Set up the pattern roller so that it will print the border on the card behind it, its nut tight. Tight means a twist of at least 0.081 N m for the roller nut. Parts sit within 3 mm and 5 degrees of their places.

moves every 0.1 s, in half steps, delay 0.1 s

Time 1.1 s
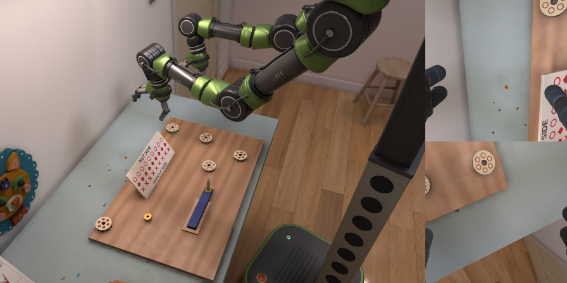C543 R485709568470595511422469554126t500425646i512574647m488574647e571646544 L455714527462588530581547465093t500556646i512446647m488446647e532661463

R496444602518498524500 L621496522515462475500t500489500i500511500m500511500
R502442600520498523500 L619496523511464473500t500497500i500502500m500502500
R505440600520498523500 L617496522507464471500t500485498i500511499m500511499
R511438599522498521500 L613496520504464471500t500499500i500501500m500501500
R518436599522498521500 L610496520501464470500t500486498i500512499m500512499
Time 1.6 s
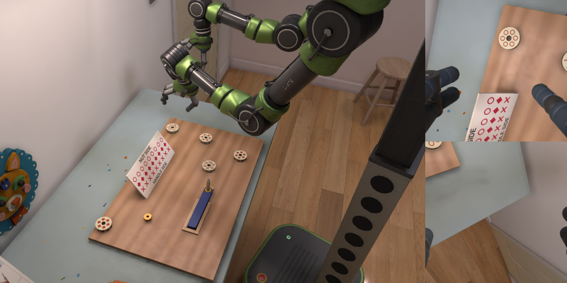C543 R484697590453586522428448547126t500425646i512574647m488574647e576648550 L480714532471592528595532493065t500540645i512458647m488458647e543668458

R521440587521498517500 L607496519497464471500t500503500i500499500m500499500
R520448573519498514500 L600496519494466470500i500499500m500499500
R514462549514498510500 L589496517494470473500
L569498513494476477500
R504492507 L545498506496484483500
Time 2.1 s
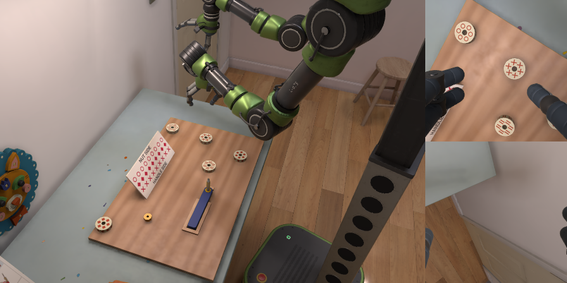C543 R487686607444576532434435538126t500425646i512574647m488574647e580650553 L502713536485597520598512517065t500542645i512460647m488460647e549670457

L523500502
hold
L502500499500500500500
hold
hold
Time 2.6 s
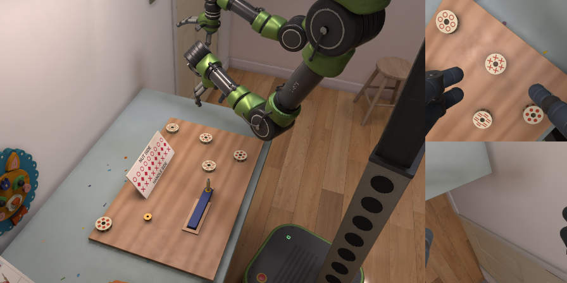C543 R487686607443576533434435538126t500425646i512574647m488574647e580651553 L506713537489598517597507522066t500542645i512459647m488459647e550670458

hold
hold
L502496496
R502496496
hold
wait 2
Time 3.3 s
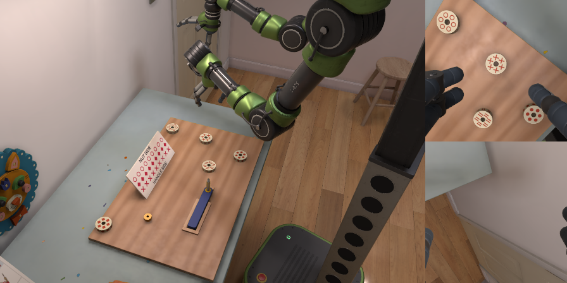C543 R487685607443576533434435538126t500425646i512574647m488574647e580651553 L506713537489598517597507522066t500542645i512459647m488459647e550670457

hold
R502504499 L502504499
R502516499e497514502 L502516499e497516502
R503534498e497532502 L502534499e497534502
R503552498e498548501 L502552499e497550502
R502560499e498552501 L502562499e498554501
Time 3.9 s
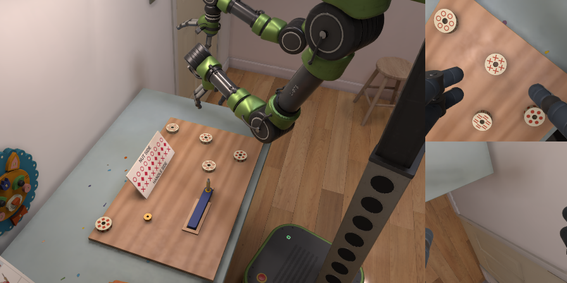C543 R487691607443576533434435538126t500425646i512574647m488574647e580655553 L506718537489598517597507522066t500542645i512459647m488459647e550674457

R502560499e498552501 L502562499e498554501
R502556499e498552501 L502556499e498552501
R503552498e497550502 L502552499e497552502
R503550498e497550502 L502550499e497552502
R503544498e495548503 L502544499e497552502
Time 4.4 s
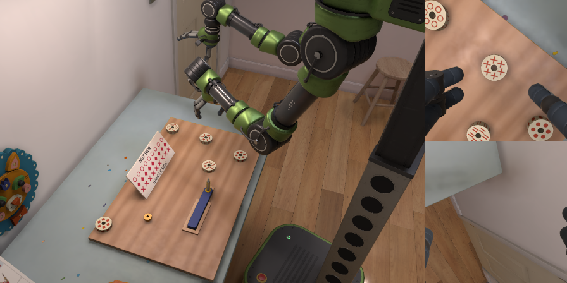C543 R487703607443576533434435538126t500425646i512574647m488574647e580667553 L506731537489598517597507522066t500542645i512459647m488459647e550686457

R502530499e495540503 L501530497e495544503
hold
hold
L502500499
hold
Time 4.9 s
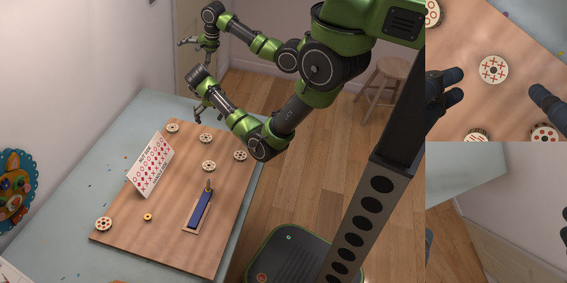C543 R487707607443576533434435538126t500425646i512574647m488574647e580672553 L506734537489598518597507522066t500542645i512459647m488459647e550692457

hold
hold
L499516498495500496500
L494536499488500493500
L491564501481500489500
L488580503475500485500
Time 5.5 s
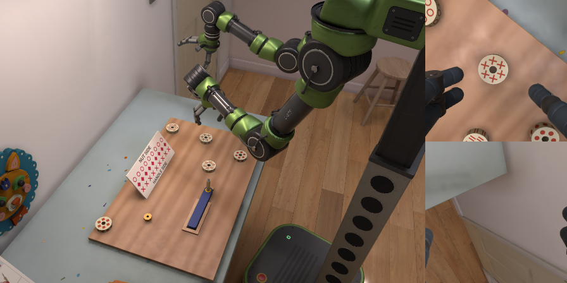C543 R487707607443576533434435538126t500425646i512574647m488574647e580672553 L505738537491599514597506522066t500542645i512459647m488459647e548690460

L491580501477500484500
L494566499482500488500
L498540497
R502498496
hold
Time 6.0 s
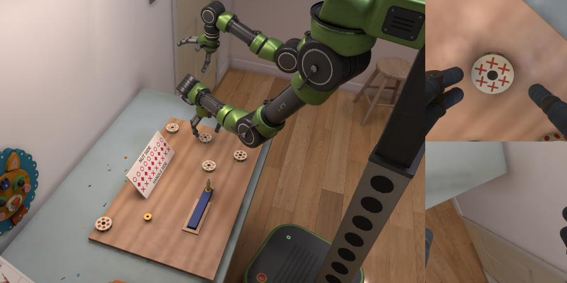C543 R487707607443576533434435538126t500425646i512574647m488574647e580672553 L503753537500600500598500521066t500542645i512459647m488459647e542685467

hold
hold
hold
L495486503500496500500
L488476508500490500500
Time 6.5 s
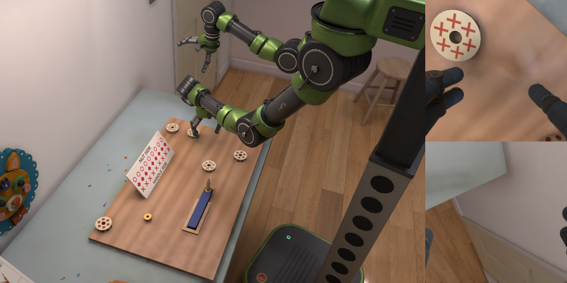C543 R487707607443576533434435538126t500425646i512574647m488574647e580672553 L503753537500600500598500521066t500542645i512459647m488459647e542685467

L472472519500480500500
L457482526500470500500
L446496531500464500500
L445508533500462500500
L457518526500468500500
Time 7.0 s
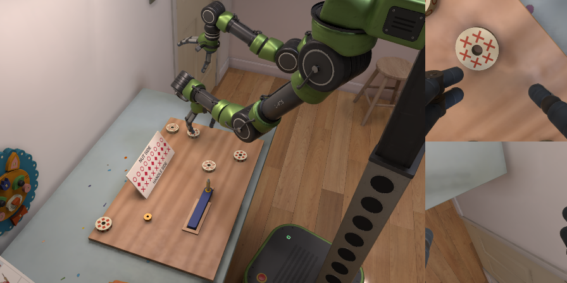C543 R487707607443576533434435538126t500425646i512574647m488574647e580672553 L496750542500600500592500539066t500542645i512459647m488459647e536681472

L471522517500476500500
L486518507
L494508502501494502500
L502502499
hold
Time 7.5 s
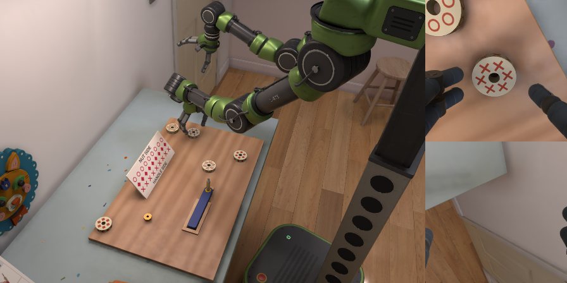C543 R487707607443576533434435538126t500425646i512574647m488574647e580673553 L490753545500600500586500551066t500542645i512459647m488459647e532678474

hold
hold
L501508497t500499500
L501518497t500495500i500503500m500503500
L501524497t500497500
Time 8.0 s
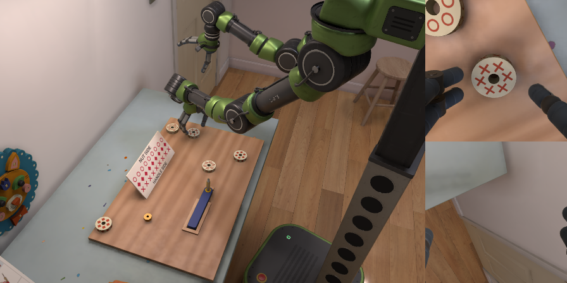C543 R487707607443576533434435538126t500425646i512574647m488574647e580672553 L490755545500600500586500551064t500541645i512460647m488460647e532678474

L502524499t500496500i500504500m500504500
L502522499t500497500i500503500m500503500
L502518499t500495500i500505500m500505500
L502512499t500495500i500505500m500505500
Lt500495500i500505500m500505500
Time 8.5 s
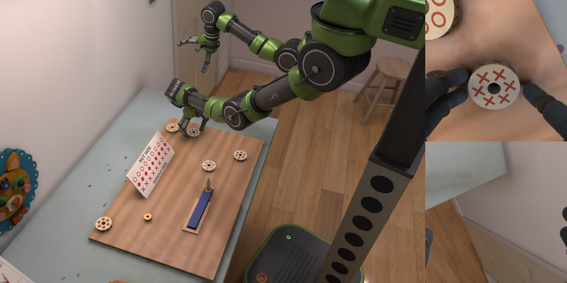C543 R487707607443576533434435538126t500425646i512574647m488574647e580672553 L490759545500600500586500551052t500535645i512466647m488466647e531676476

Lt500495500i500505500m500505500
Lt500495500i500505500m500505500
Lt500501500i500501500m500501500
Lt500495499i500503499m500503499
L503492491500498500500t500490497i500507498m500507498
L505480479500492500500t500486497i500510498m500510498
L509466456500484500500t500487497
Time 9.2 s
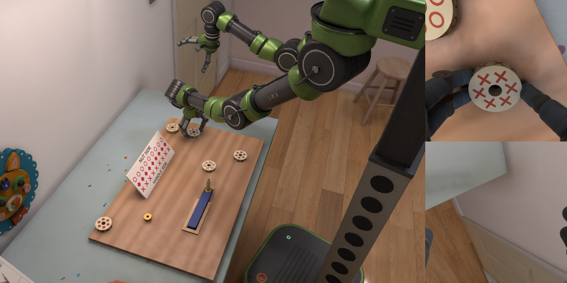C543 R487707607443576533434435538126t500425646i512574647m488574647e580673553 L490759545500600500586500551044t500531645i512469646m488469646e532677474

L516456427500474500500i500510498m500511498
L521454399500464500500i500511498
L525454384500458500500
L527456376500454500500
L526460374500454500500
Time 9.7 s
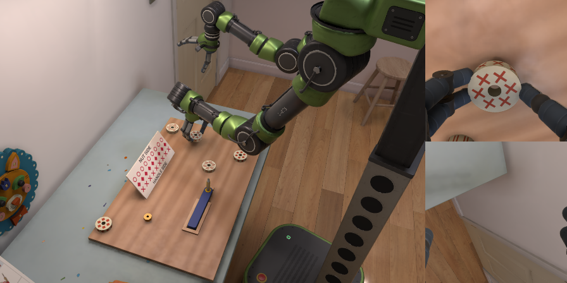C543 R487707607443576533434435538126t500425646i512574647m488574647e580673553 L494750528500600500572500569044t500530645i512469646m488469646e546692454

L526462374500452500500
L526464374500452500500
L526466374499452498500
L526468374499454498500
L527468376497454499500
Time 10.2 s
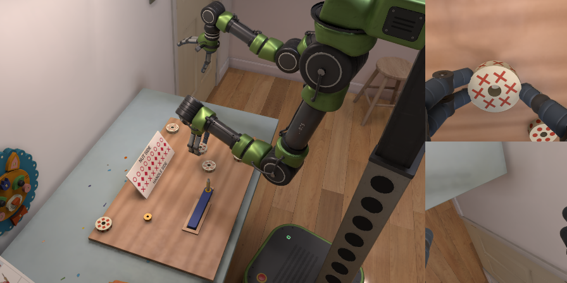C543 R487707607443576533434435538126t500425646i512574647m488574647e580672553 L499743501500600501544499590044t500530645i512469646m488469646e564698436

L527470376498454501500
L526472378498454501500
L525476384498456501500
L522482401497460499500
L516494424497468499500
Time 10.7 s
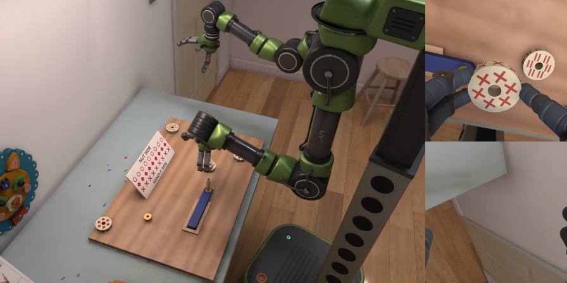C543 R487707607443576533434435538126t500425646i512574647m488574647e580672553 L504737475500600501512499599044t500530645i512469646m488469646e583698427

L510500450499478498500
L506502474
hold
L502500499498500501500
L502500499
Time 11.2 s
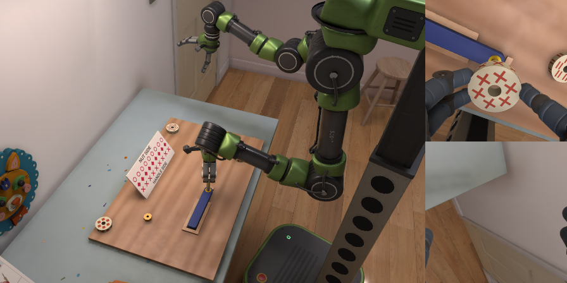C543 R487707607443576533434435538126t500425646i512574647m488574647e580672553 L506737467501600500499500600044t500530645i512469646m488469646e588697426

hold
L502500499
L502512499
L500526500498500501500
L502534499
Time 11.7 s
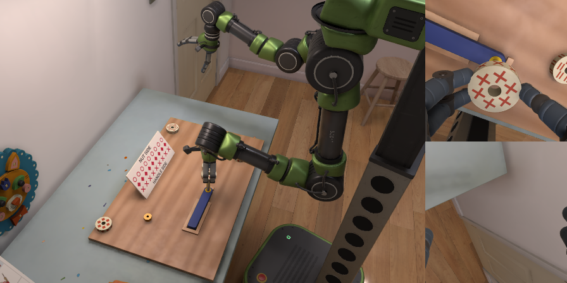C543 R487707607443576533434435538126t500425646i512574647m488574647e580672553 L506738467500600499500501600044t500530645i512469646m488469646e588697426

L502534499
L502528499
L502526499
L502532499
L502540499
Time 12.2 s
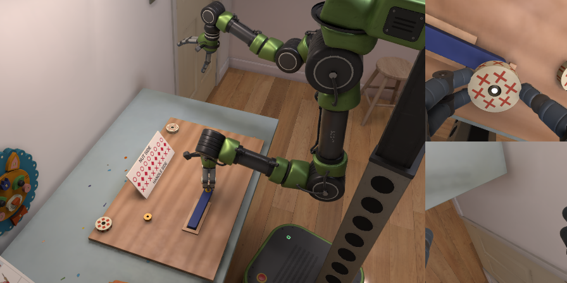C543 R487707607443576533434435538126t500425646i512574647m488574647e580672553 L505745467500600499500501600044t500530645i512469646m488469646e588697426

L502546499
L502546499
L502538499
L503526501t500491498i500508498m500508498
L502514499t500497500i500503500m500503500
